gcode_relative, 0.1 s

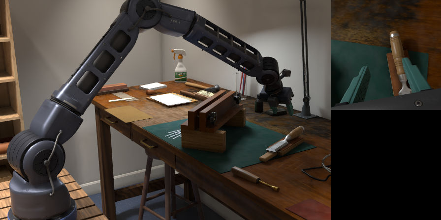R 1082 -99 135, 57 18 -80, 36 -93 4, 56. Camera -81 -1277 597, 46 85 -27, 87 -49 -3

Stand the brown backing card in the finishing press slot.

G91 G1 X-10.9 Y16.3 Z13.2 A-2.2 B-1.3 C1.0 S56.1
